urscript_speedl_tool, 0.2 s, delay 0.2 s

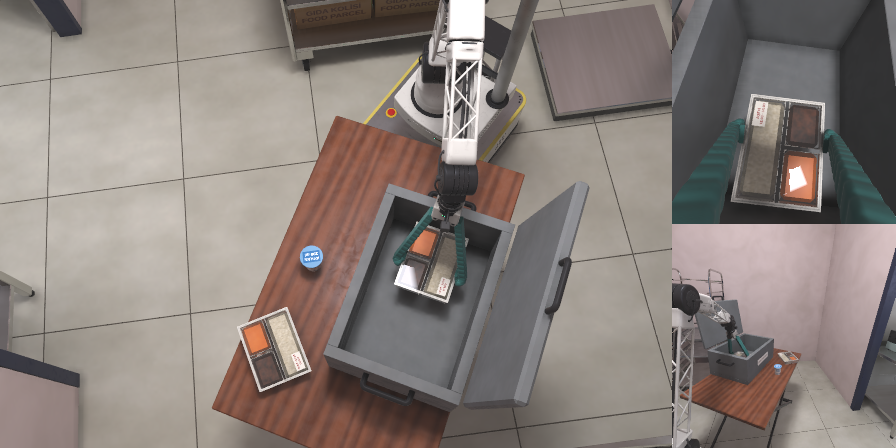R 179 2031 580, -12 94 -33, -94 0 35, 170. Camera 2920, -5 94 34, 100 5 0

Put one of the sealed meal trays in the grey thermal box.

speedl(in_tool([-0.033, 0.000, 0.093, 0.00, 0.00, 0.00]), a=5)
rq_move(51)
